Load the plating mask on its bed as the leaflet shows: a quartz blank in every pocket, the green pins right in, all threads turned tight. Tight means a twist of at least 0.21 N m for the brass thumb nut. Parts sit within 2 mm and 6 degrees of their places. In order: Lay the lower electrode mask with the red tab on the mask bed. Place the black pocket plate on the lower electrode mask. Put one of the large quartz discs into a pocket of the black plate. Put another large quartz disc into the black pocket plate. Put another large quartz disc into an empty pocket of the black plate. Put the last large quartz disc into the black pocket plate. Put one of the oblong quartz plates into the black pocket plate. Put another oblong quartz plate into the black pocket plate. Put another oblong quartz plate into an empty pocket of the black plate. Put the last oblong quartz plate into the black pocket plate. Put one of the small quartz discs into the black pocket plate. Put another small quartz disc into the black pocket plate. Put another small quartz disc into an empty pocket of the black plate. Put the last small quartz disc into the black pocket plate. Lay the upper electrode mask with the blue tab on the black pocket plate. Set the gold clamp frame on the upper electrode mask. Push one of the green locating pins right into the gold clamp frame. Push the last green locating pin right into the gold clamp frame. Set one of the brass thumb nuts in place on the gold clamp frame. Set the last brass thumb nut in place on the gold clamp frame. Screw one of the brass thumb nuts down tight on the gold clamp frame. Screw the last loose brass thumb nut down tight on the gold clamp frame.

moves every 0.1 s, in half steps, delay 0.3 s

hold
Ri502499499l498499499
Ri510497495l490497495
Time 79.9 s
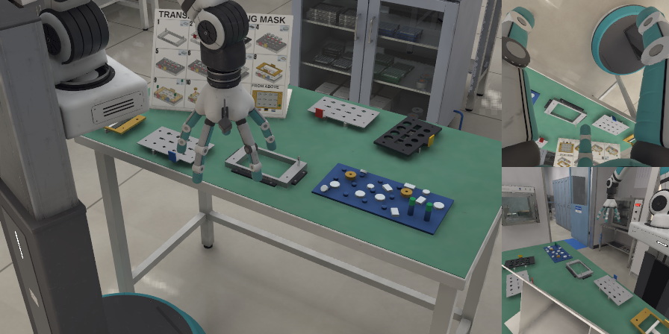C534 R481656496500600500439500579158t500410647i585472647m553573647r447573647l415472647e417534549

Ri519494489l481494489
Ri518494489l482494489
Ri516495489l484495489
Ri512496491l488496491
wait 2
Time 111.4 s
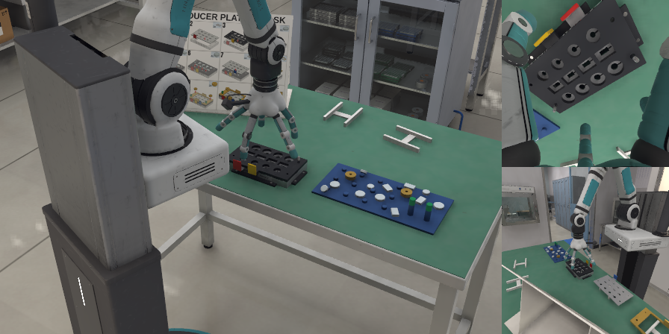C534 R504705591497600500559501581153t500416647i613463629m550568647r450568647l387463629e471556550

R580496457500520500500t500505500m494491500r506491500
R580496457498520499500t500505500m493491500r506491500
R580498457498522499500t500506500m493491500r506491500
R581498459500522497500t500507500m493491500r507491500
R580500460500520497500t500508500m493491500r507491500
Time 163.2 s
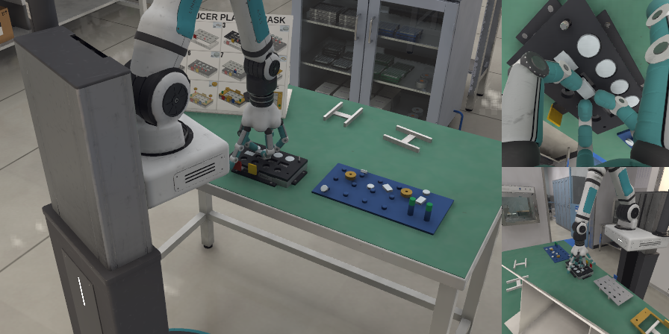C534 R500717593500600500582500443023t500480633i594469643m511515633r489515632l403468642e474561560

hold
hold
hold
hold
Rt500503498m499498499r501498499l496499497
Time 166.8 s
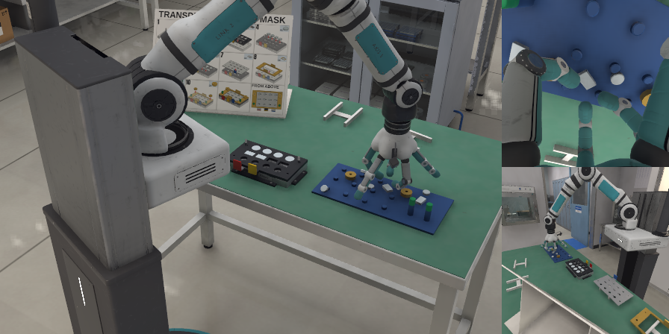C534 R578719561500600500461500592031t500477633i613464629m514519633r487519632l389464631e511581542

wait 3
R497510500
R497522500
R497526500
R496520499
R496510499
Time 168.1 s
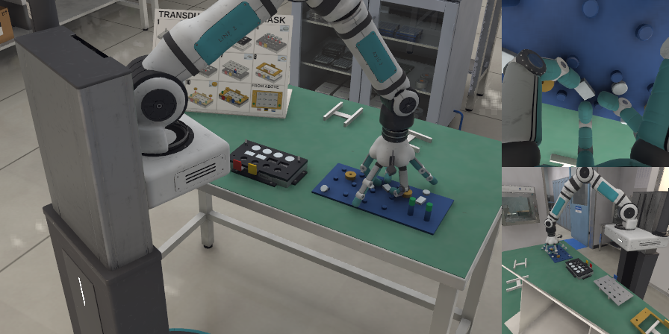C534 R577725562500600500461500592031t500477633i613464629m514519633r487519632l389464631e514584543

Rt500505500r503496500
Rt500505500m497495500r503495500
Rt500500499m499499499r501499499
Rt500502498i498500501m498498498r502498498l499500499
Rt500504497i495501505m497497497r502497497l502501502
Rt500504497i494502505l505501504
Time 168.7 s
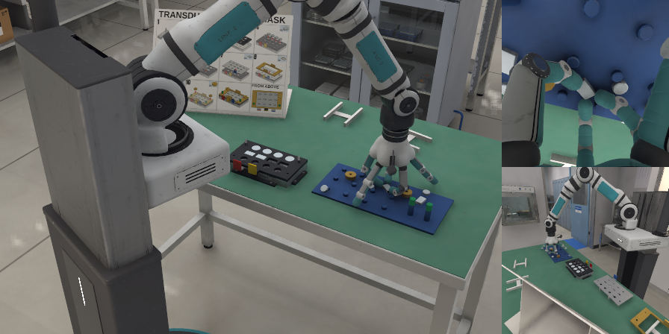C534 R577725562500600500461500592023t500481634i613464629m512515634r489516634l389464631e514584543

Ri494502505l506502505
Ri493502505
Ri497501502l505502504
R498496499
R500488500
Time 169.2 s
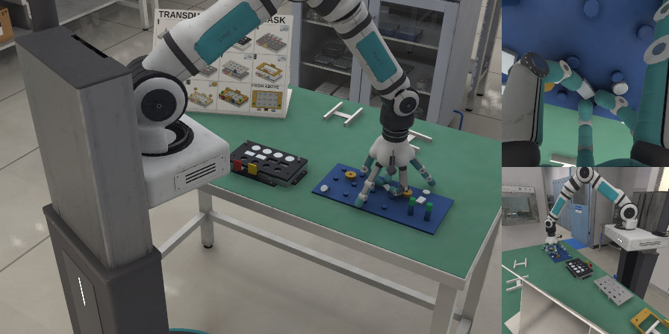C534 R577725562500600500461500592023t500480633i603467638m511515633r489515633l395466636e514584543

R497478500500498500500
R483462504500496500500
R467450511500492500500
R433450524500484500500
R401460534500476500500i504499498l501500501
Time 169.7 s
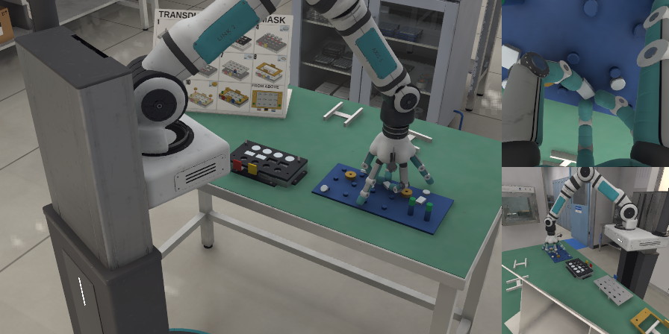C534 R576720562500600500460500592023t500480633i598468641m511515633r489516633l399467639e511581543

R384472542500470500500
R382480545500470500500
R382488545500470500500i500500499l499500499
R382494542502470501500i498501501
R382500542502470501500i496501502
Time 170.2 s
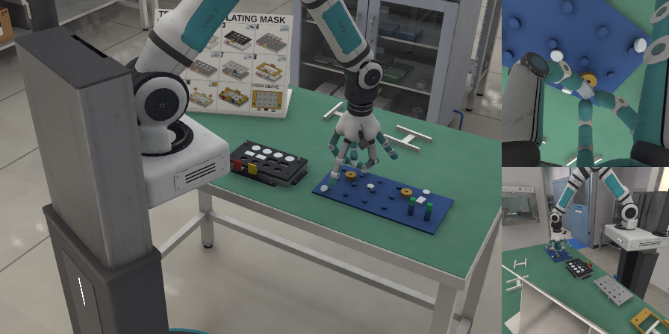C534 R550711572501600500440501580023t500480633i601467639m511515633r489516633l399467639e494566546

R382506542500470503500i495502503
R384512542500470503500
R394518539502474501500i496501502m498497497
R423528527502482501500
R454532514502488501500
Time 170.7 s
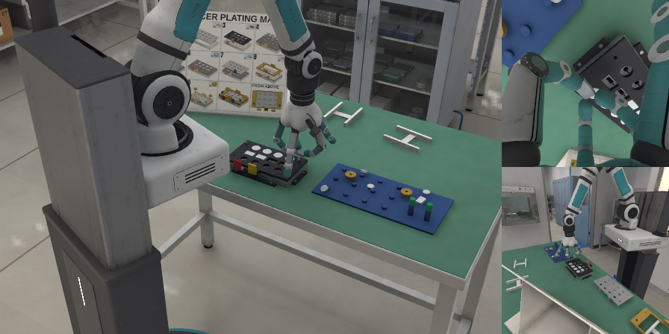C534 R518712584500600500420501560023t500480633i596469642m511515633r489516633l402468641e479560552

R482520506
hold
hold
R500498497500500500500
hold
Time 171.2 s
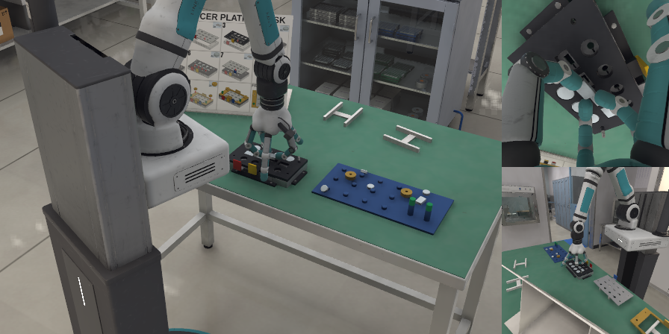C534 R507717589500600500414500552023t500480633i594470643m512515633r489516633l402468641e478562558

hold
hold
hold
R500500497
R501500496
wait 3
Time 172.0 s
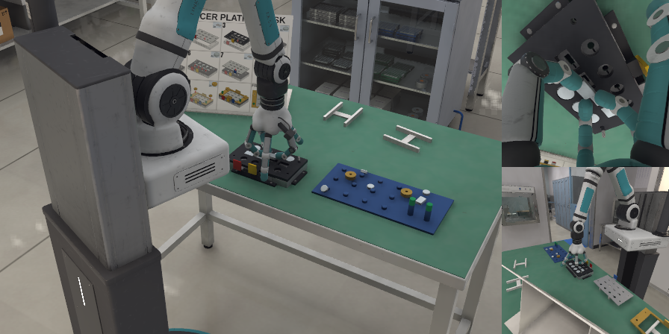C534 R507717589500600500414500552023t500480633i594470643m512515633r489516633l402468641e478562558

R497508497500502500500
R497516497
R497512497
R500504497
hold
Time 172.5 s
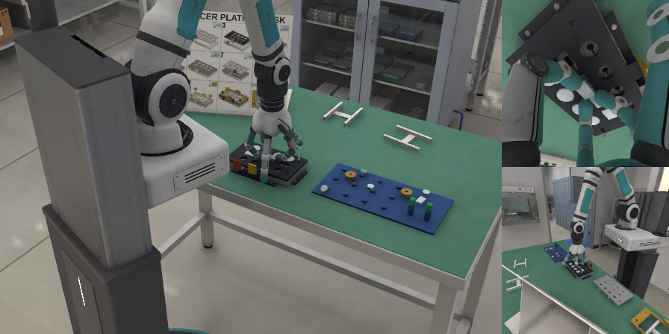C534 R506719588500600500415500553023t500480633i594470643m512515633r489516633l402468641e479563559

hold
R500498497t500503498m498498499r501498499l497499498
R500496497t500501500m499499500r500499500l499500499
Rt500499500m500501500r500501500l499500500
R500494497500502500500m501501500l501500500
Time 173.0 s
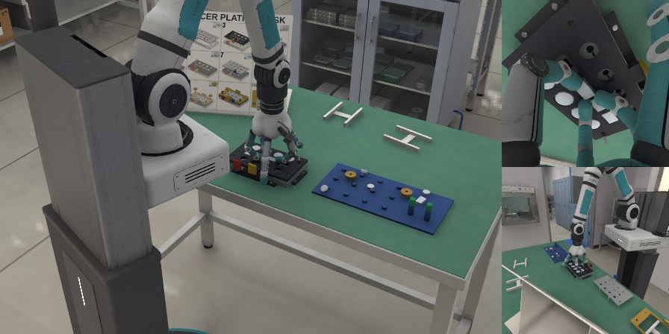C534 R506720588500600500415500553023t500480633i594470643m511515633r489516633l401468641e479563560

R504480495500510500500t500498500r499501500l501500501
R512466492500522500500t500497500i506498496m502503500r498503500l496499497
R528466485500546500500i511496493r498503500l491497493
R542474478500568500500i512496492l487496490
R550482474500580500500i510497493
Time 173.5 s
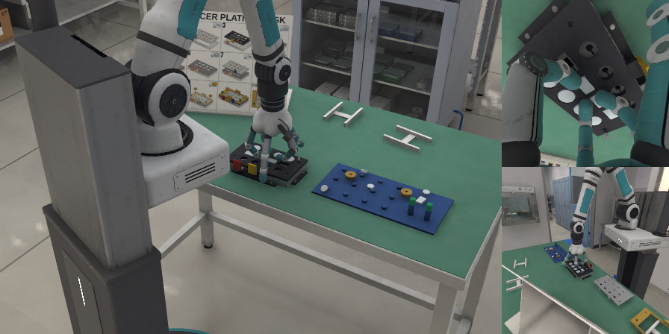C534 R508716588500600500420500559026t500478633i595469642m512517633r488517633l403469642e477561557

R552486475500584500500i508498494l493497494
R550488474500586503500i507498495l496498496
R550490474500586503500l496498496
R552492473500584500500i502499498l496499497
R550494474498584499500
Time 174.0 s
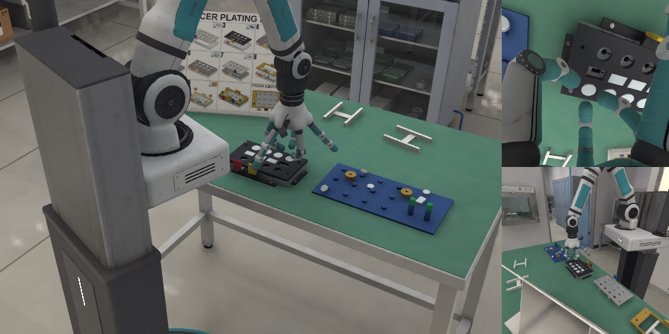C534 R521711582499600500481500598030t500477633i611464631m513518633r487519633l392465634e481560551

R550494474500584500500i502499498l496499496
R550494474500584500500
R550494474500584500500
R550496474500584500500i501500499
R550496474500586500500
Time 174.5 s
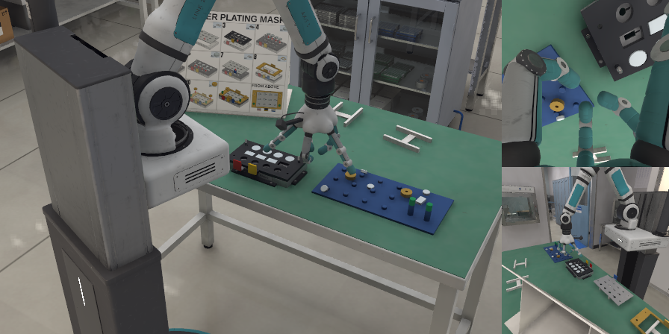C534 R535710575499600501558500582030t500477633i612463630m513518633r487519633l388464630e487562547

R550498474501586498500
R549498476501584498500
R549498476500584500500
R550498474500584500500
R550500474501584498500
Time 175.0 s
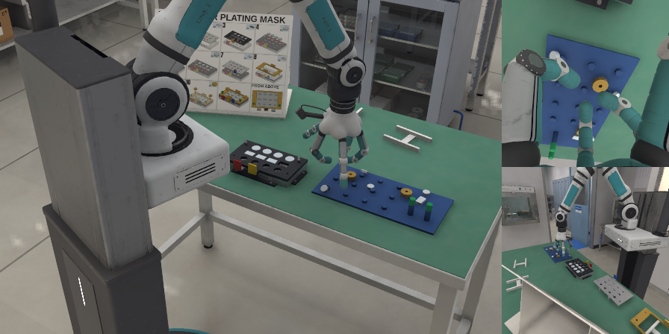C534 R549709569500600502599500515030t500477633i613463629m513518633r487519633l387464629e493565544

R550500474501584498500
R547500474501586498500
R549500476501586498500
R549502476501584498500
R550502474501584498500
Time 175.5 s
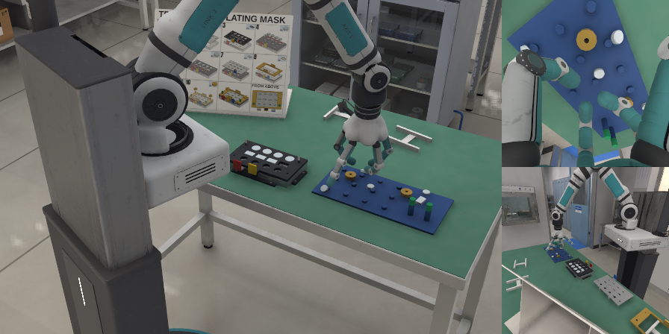C534 R563709562502600502579500439030t500477633i613463629m513518633r487519633l387464629e499569541

R549504476500584500500
R549504476498586499500
R549506476500586497500
R549506476500584497500
R550508474498584499500
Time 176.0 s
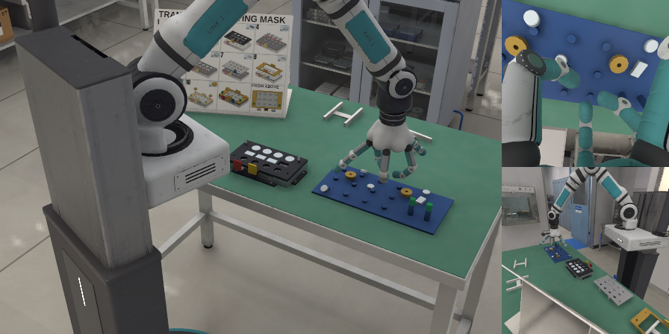C534 R577711555503600500510500401030t500477633i613463629m513518633r487519633l387464629e506574538

R549512476500584500500
R548518477500582497500
R538522482500566497500
R525522489498544499500
R511514493500522500500
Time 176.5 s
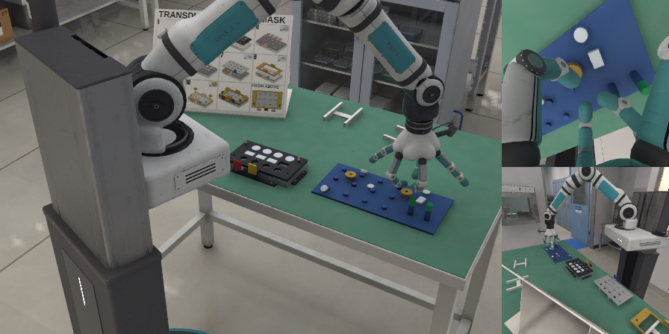C534 R591714549503600497436500423030t500477633i613463629m513518633r487519633l387464629e514583537

hold
hold
R497496500498500499500
hold
hold
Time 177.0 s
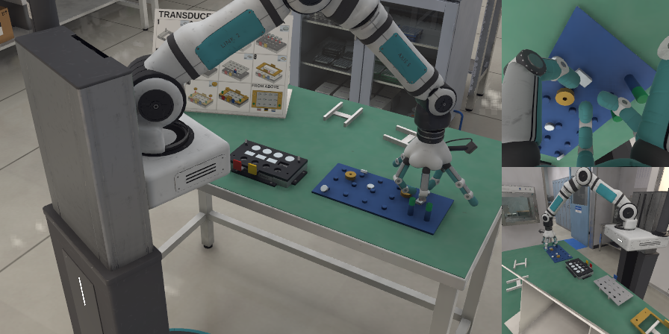C534 R594718547503600496421500438030t500477633i613463629m513518633r487519633l387464629e518587536

hold
R498498499
hold
R497498500
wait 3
R497514500
R499530502500502500500
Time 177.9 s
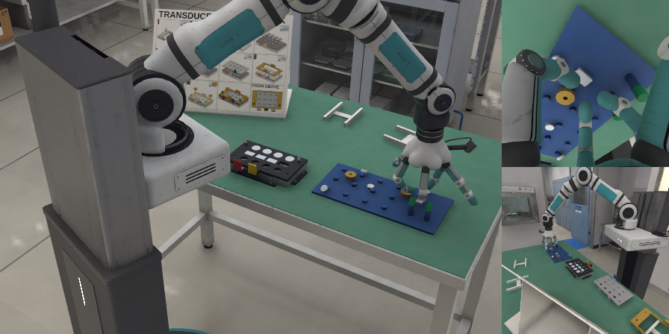C534 R594718547503600496421500439030t500477633i613463629m513518633r487519633l387464629e517587537

R499532502
R499526502
R497514500501500498500
hold
hold
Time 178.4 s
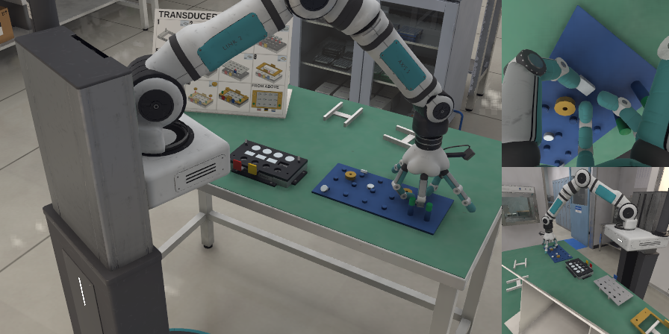C534 R594724548503600496421499439030t500477633i613463629m513518633r487519633l387464629e520591537

hold
Rt500502500m499498500r501498500
Rt500505500m497496500r503495500
Rt500505500m497496500
Rt500505500m497496500r503495500
Rt500501499m499499499r501499499
